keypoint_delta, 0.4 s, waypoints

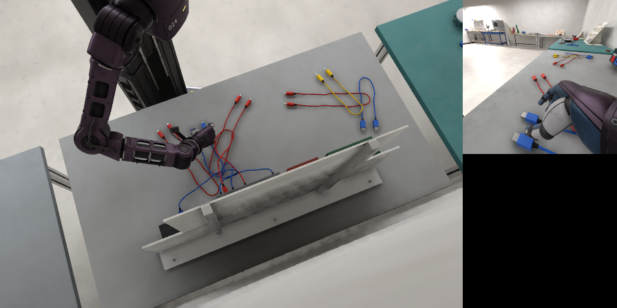R -124 1158 465, -23 77 59, 93 0 36, 28, tips 13 11 105, 12 67 105, 5 36 62, -8 34 56, -18 33 50. Base. Camera 2058, -2 95 30, 100 2 0

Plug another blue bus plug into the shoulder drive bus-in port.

R503511508506500502492500497t499505500i500495500m500500500r500500500l500500499 B500500500
